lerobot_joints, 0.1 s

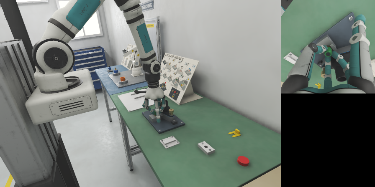R joints -15 40 123 0 16 13, 459 105 57, 1 0 -100, 100 3 1, 17, tips 0 -17 146, 98 -32 141, 10 14 146, -10 13 147, -89 -29 145. Torso joints 831. Base. Camera 161 -628 515, 27 88 -40, 94 -33 -11
{"j1.pos": -14.7, "j2.pos": 40.1, "j3.pos": 123.4, "j4.pos": -0.1, "j5.pos": 15.9, "j6.pos": 12.9, "grip.pos": 11, "thumb_x.pos": 0.0, "thumb_y.pos": -16.7, "thumb_z.pos": 146.3, "index_x.pos": 98.0, "index_y.pos": -31.9, "index_z.pos": 141.3, "middle_x.pos": 9.7, "middle_y.pos": 13.5, "middle_z.pos": 146.2, "ring_x.pos": -10.0, "ring_y.pos": 12.8, "ring_z.pos": 146.9, "little_x.pos": -88.7, "little_y.pos": -29.2, "little_z.pos": 144.9, "t1.pos": 830.6, "forward.pos": 0.0, "left.pos": 0.0, "turn_left.pos": 0.0}

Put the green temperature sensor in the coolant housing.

{"j1.pos": -14.8, "j2.pos": 40.2, "j3.pos": 123.5, "j4.pos": -0.2, "j5.pos": 15.9, "j6.pos": 12.7, "grip.pos": 10, "thumb_x.pos": 0.0, "thumb_y.pos": -17.6, "thumb_z.pos": 146.3, "index_x.pos": 99.0, "index_y.pos": -31.9, "index_z.pos": 140.8, "middle_x.pos": 9.2, "middle_y.pos": 14.1, "middle_z.pos": 146.2, "ring_x.pos": -10.0, "ring_y.pos": 12.8, "ring_z.pos": 146.9, "little_x.pos": -88.7, "little_y.pos": -29.3, "little_z.pos": 144.8, "t1.pos": 830.5, "forward.pos": -0.1, "left.pos": -0.1, "turn_left.pos": 0.0}
